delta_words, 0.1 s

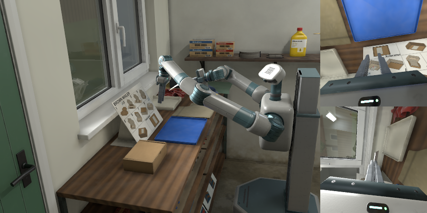R 127 611 2120, -91 27 30, 26 96 -9, 0. L -32 653 1899, -17 98 5, -31 0 -95, 32. Base. Camera 821, -2 34 94, 100 6 0

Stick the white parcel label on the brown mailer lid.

R left 19 down 10 near 70 tipaway 0 close 1 L right 0 B500500500
